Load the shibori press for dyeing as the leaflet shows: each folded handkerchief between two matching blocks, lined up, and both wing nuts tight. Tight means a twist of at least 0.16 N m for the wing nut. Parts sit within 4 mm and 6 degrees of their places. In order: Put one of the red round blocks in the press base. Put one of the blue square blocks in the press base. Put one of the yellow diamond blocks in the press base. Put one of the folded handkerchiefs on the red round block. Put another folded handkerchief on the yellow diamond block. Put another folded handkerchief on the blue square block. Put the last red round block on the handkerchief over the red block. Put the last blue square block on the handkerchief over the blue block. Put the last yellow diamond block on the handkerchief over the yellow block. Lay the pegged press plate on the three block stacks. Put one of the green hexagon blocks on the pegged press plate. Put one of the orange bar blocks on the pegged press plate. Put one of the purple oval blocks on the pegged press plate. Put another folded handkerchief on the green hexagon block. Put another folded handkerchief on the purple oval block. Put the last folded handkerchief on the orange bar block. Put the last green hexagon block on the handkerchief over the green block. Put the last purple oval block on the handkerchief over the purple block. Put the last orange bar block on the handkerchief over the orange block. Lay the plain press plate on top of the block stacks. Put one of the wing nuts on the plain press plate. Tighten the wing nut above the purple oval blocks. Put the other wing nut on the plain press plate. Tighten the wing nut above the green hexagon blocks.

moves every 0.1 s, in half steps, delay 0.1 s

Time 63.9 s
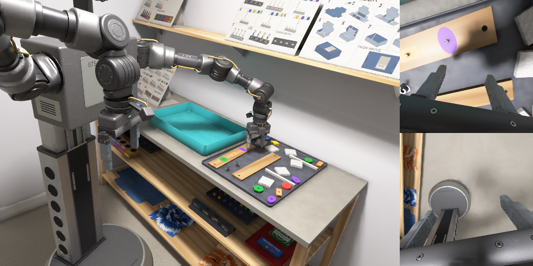C526 R461596404500600499465500406110e411509370 L591669566500600499597500525067e536574579

L496496498 B547498465
B535498474
L494496508 B519499484
R497496507
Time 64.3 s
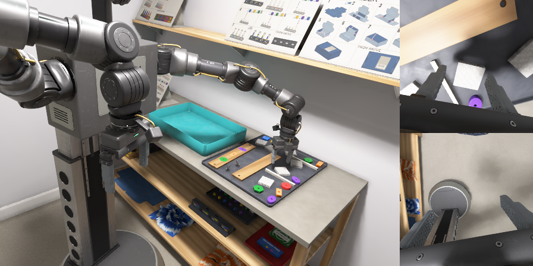C526 R467597387500600500456500410110e414509360 L613669535500600500599500515067e560574554

L494494508
L496496505
hold
hold
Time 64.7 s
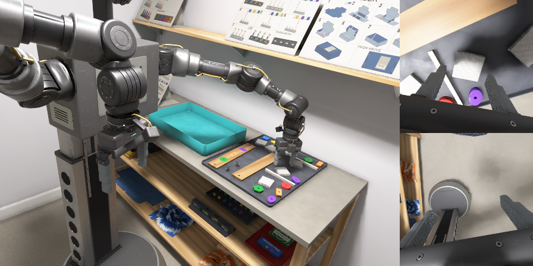C526 R466596387500600500455500411110e413509359 L614668533500600500599500514067e561574552

hold
hold
hold
hold
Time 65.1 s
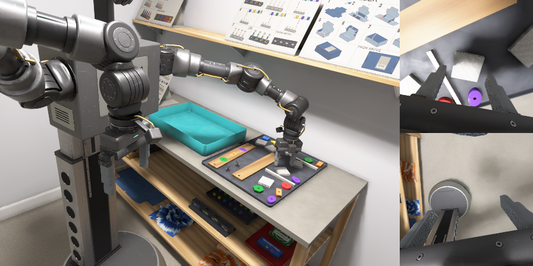C526 R467596386500600500455500411110e414509359 L614669533500600500599500514067e561574553

hold
L503514497 B500500500
L504528495
L503538497
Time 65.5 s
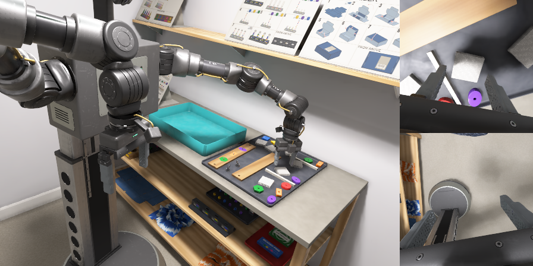C526 R467596386500600500455500411110e414509359 L614670533500600500599500514067e561575552

L503540499
L500534500
L500524500
hold
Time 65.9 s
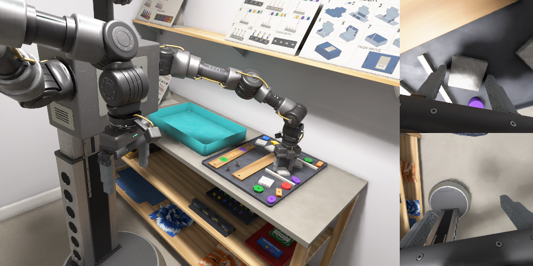C526 R467596386500600500455500411110e414509359 L615678532500600500599500514067e561581547

L500502500
hold
L500500500500500500482
hold
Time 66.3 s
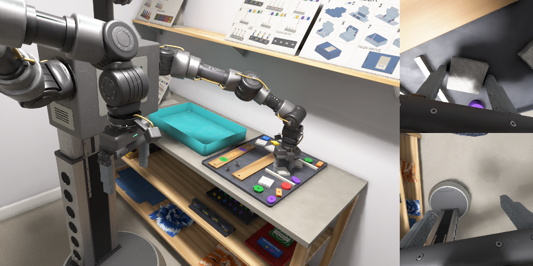C526 R467596386500600500455500411110e414509359 L615679532500600500599500514067e560582546

hold
hold
hold
hold
L500480500500500500493
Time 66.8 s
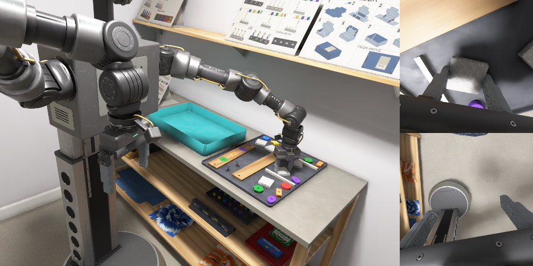C526 R467596386500600500455500411110e414509359 L615679532500600500599500514055e560582545

L497460503500500500504
L483450519
L464452539
L443462565500498500500
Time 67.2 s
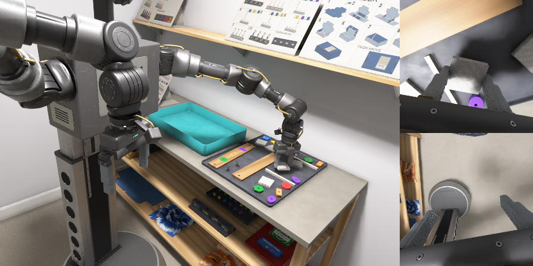C526 R467596386500600500455500411110e414509359 L613671535500600500599500514055e561577553

L424474583
L415478595499498502500e454468637
L412478596499498502500
L411480593499496502500
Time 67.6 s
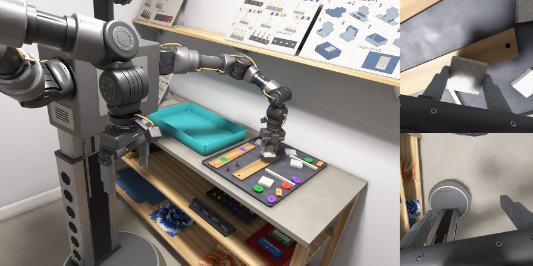C526 R467596387500600500455500411110e414509359 L597665553501600500599499515055e554569581

L412482596499496502500
L412482597499496502500
L412482597499494502500
L413482594
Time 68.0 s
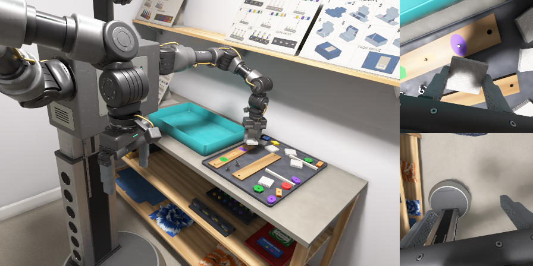C526 R467596386500600500455500411110e414509359 L579661573501600500598499518055e539566606

L413480594501496503500
L413480594502494501500
L412480596500494500500e388496566
L414482596500494500500e388490560
